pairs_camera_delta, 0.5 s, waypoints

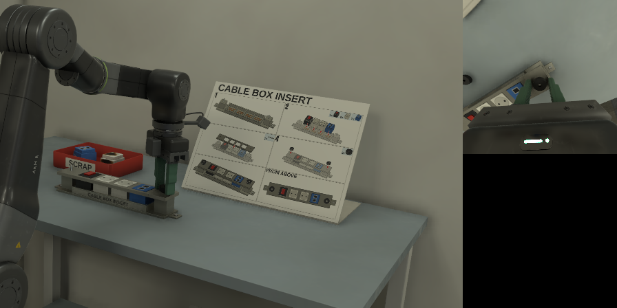R -149 73 1447, -8 97 25, 58 25 -78, 35. Base. Camera 1352, 8 -97 -24

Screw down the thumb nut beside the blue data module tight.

position x=+0 y=+0 z=+0 rotation rx=+5.0 ry=-62.8 rz=-16.3 | base forward=+0 left=+0 turn_left=+0.0
